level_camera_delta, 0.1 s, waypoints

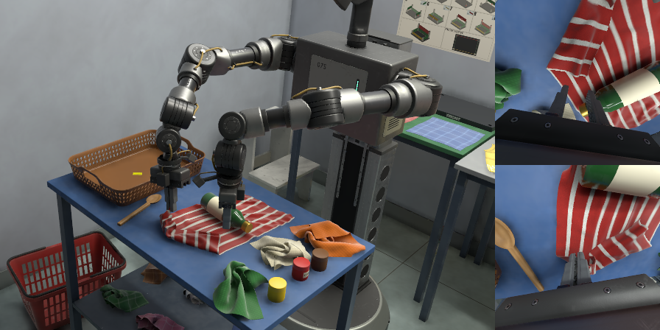R -164 891 1400, 7 98 -19, 87 -16 -46, 2. L 1 878 1325, 0 100 1, 2 -1 100, 34. Base. Camera 947, 3 47 88, 100 -7 0

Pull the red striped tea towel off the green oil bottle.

R476494506487499504498 L476522506500500500500 B500500499
